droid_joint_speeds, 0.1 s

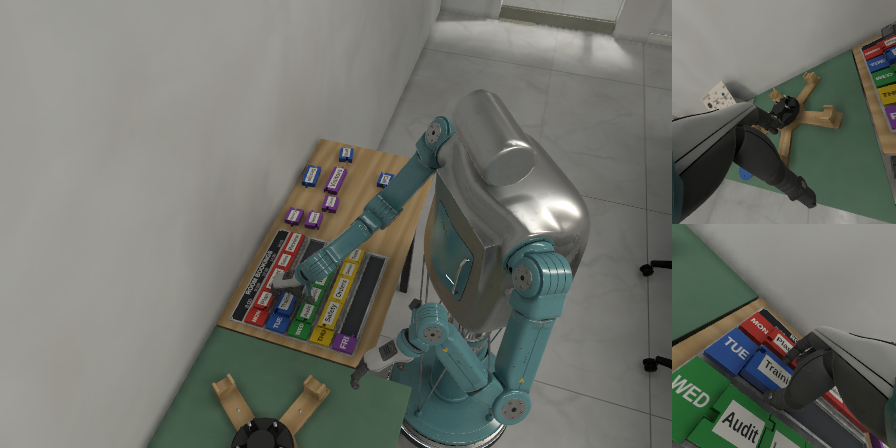R joints 33 7 -37 78 -13 -84 70, 544 -161 35, 1 0 -100, 81 -59 1, 29, tips 15 17 124, 16 76 125, 7 44 64. L joints 20 27 -10 140 22 -110 29, 402 237 227, 0 0 -100, -100 0 0, 96, tips 15 12 123, 21 -106 124, 4 -106 125. Torso joints 374. Base. Camera 655 804 1450, -18 -64 -75, -96 29 -2

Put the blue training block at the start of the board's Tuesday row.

[-0.01, -0.02, -0.01, -0.10, -0.02, 0.08, 0.04, 0.86, 0.000, 0.000, 0.000, 0.000, 0.000, 0.000, 0.000, 0.000, 0.000, 0.00, 0.00, 0.00, 0.00, 0.00, 0.00, 0.00, 0.00, 0.000, 0.000, 0.000, 0.000, 0.000, 0.000, 0.000, 0.000, 0.000, 0.000, 0.000, 0.000, 0.00]
